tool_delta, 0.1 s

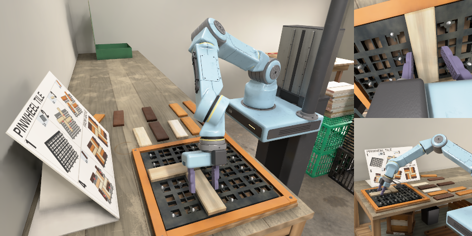R 92 403 437, 3 91 -41, -94 -11 -32, 52. Base. Camera 1304, 0 44 90, 100 0 0

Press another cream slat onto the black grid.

R500500499500500500508
